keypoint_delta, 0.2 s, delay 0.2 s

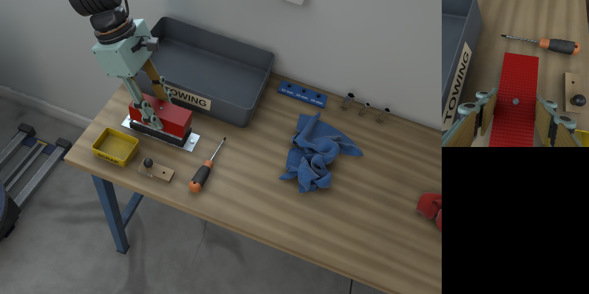R -72 742 621, 39 91 -15, -35 0 -94, 57. Camera 825, 10 81 57, 99 -12 0

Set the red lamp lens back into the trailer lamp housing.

R500504500498499496501500504
